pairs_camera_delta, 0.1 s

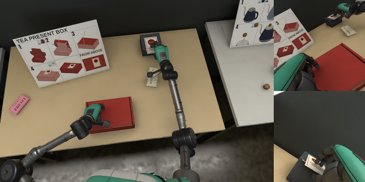R 97 -241 1212, -24 -36 90, -14 -91 -40, 22, tips 15 28 124, 24 64 125, 6 66 125, -10 40 66, -22 39 59. L -165 122 1023, 24 36 90, 4 92 -39, 41, tips 14 -8 125, 15 -84 125, 6 -43 74, -10 -40 66, -22 -39 59. Base. Camera 1898, 0 -39 -92

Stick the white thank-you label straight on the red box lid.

R: position x=+1 y=-2 z=-2 grip=-7 thumb thumb_x=+0 thumb_y=+3 thumb_z=+0 index index_x=+0 index_y=-5 index_z=+0 middle middle_x=+0 middle_y=-4 middle_z=+0 little little_x=+0 little_y=+0 little_z=+0 | L: position x=-8 y=-11 z=+1 rotation rx=+0.4 ry=+4.0 rz=-2.1 grip=-11 thumb thumb_x=+0 thumb_y=-10 thumb_z=+0 index index_x=+0 index_y=+5 index_z=+0 middle middle_x=+0 middle_y=+0 middle_z=+0 ring ring_x=+0 ring_y=+0 ring_z=+0 little little_x=+0 little_y=+0 little_z=+0
